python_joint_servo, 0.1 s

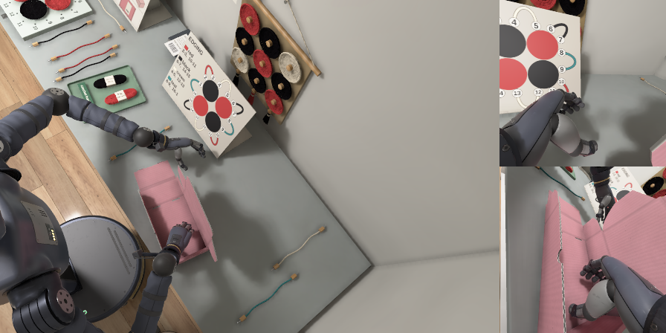R joints 11 45 -31 124 41 -65 -8, 439 -176 836, 14 -10 -98, 63 77 1, 60, tips 15 10 125, 21 84 126, 4 85 125, -13 85 122, -28 87 109. L joints 48 40 -71 92 21 -27 99, 624 73 864, 20 -70 -69, -98 -18 -10, 70, tips 15 -4 124, 21 -89 125, 4 -89 125, -13 -90 121, -28 -91 108. Torso joints 705. Camera 382 -348 2169, 31 21 -93, 85 -49 17
right.servo_j([0.191, 0.791, -0.535, 2.160, 0.708, -1.129, -0.141])
right.gripper.move(0.060)
right.move_thumb(0.015, 0.010, 0.125)
right.move_index(0.021, 0.084, 0.126)
right.move_middle(0.004, 0.085, 0.125)
right.move_ring(-0.013, 0.085, 0.122)
right.move_little(-0.028, 0.087, 0.109)
left.servo_j([0.834, 0.695, -1.239, 1.612, 0.364, -0.473, 1.722])
left.gripper.move(0.070)
left.move_thumb(0.015, -0.004, 0.124)
left.move_index(0.021, -0.089, 0.125)
left.move_middle(0.004, -0.089, 0.125)
left.move_ring(-0.013, -0.090, 0.121)
left.move_little(-0.028, -0.091, 0.108)
torso.move(0.705)

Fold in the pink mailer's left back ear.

right.servo_j([0.155, 0.778, -0.551, 2.112, 0.677, -1.060, -0.166])
right.move_thumb(0.015, 0.009, 0.125)
right.move_little(-0.028, 0.086, 0.109)
left.servo_j([0.805, 0.659, -1.204, 1.575, 0.318, -0.466, 1.747])
